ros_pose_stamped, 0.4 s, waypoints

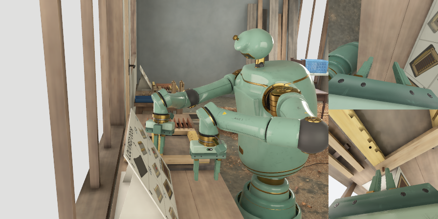R 547 122 73, 5 12 -99, -94 33 -1, 13. L 399 362 84, 0 0 -100, 100 1 0, 56. Base. Camera 598 1220 553, -6 -96 -27, -100 6 2
right_pose: {position: {x: 0.5472, y: 0.1217, z: 0.0735}, orientation: {x: -0.576, y: 0.815, z: 0.034, w: 0.052}}
right_gripper: {position: 0.0128}
left_pose: {position: {x: 0.3991, y: 0.3622, z: 0.0837}, orientation: {x: -0.704, y: -0.710, z: 0.001, w: 0.000}}
left_gripper: {position: 0.0559}
base: {forward: 0.0000, left: 0.0000, turn_left: 0.000}

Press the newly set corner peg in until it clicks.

right_pose: {position: {x: 0.5473, y: 0.1220, z: 0.0734}, orientation: {x: -0.577, y: 0.815, z: 0.033, w: 0.052}}
right_gripper: {position: 0.0000}
left_pose: {position: {x: 0.3993, y: 0.3621, z: 0.0837}, orientation: {x: -0.704, y: -0.710, z: 0.000, w: 0.000}}
base: {forward: 0.0000, left: -0.0001, turn_left: 0.000}
